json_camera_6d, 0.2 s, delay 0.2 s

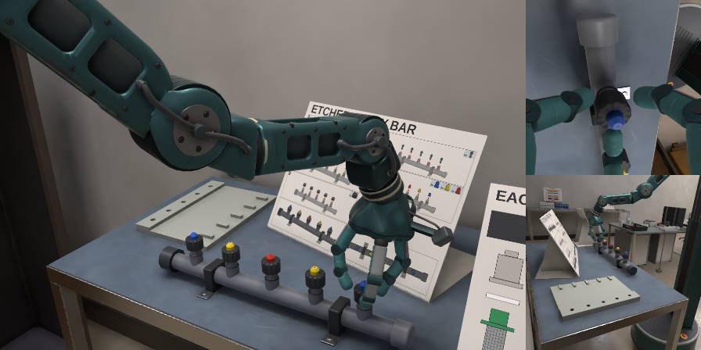R 156 172 802, -16 95 27, -91 -3 -42, 42, tips 0 -29 152, 26 15 153, -25 15 153. Base. Camera 556, -6 -93 -37
{"arm": {"position": [0.156, 0.172, 0.802], "rotation": [0.389, 0.309, -0.868, -0.907, -0.035, -0.419], "gripper": 0.042, "thumb": [0.000, -0.029, 0.152], "index": [0.026, 0.015, 0.153], "middle": [-0.025, 0.015, 0.153]}, "base": [0.000, 0.000, 0.000]}

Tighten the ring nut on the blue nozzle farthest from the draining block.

{"arm": {"position": [0.155, 0.173, 0.802], "rotation": [0.370, 0.315, -0.874, -0.915, -0.041, -0.402], "gripper": 0.031, "thumb": [0.000, -0.024, 0.152], "index": [0.021, 0.012, 0.153], "middle": [-0.020, 0.012, 0.153]}, "base": [0.000, 0.000, 0.000]}
